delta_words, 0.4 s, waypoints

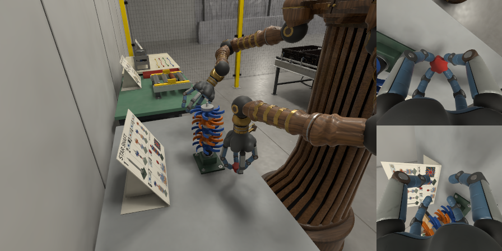R -16 469 1043, -65 71 -28, 74 50 -45, 69, tips 0 -44 179, 45 0 179, 0 45 178, -45 0 178. L 184 597 709, 0 100 0, 100 0 -1, 41, tips 0 30 178, 31 0 178, 1 -31 178, -30 -1 178. Base. Camera 669, -3 48 88, 100 6 0

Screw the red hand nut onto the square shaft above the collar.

R near 1i501500500m500500500r500500500 L left 2 up 99 near 23 ccw 27 close 15t500473484i461499475m498539475r539501475 B500500500
